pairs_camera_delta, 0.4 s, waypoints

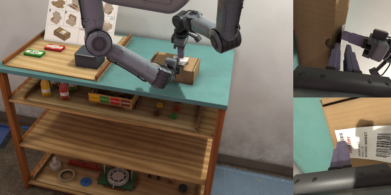R 171 -211 1729, 6 69 73, -33 70 -63, 0. L 139 -164 1643, 32 -34 88, 9 -92 -39, 13. Base. Camera 860, 2 -83 -55

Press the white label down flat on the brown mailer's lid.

R: position x=+0 y=+5 z=+2 | L: position x=-17 y=+14 z=-45 rotation rx=-1.0 ry=-0.2 rz=+0.3 grip=+40 | base forward=+0 left=+0 turn_left=+0.0
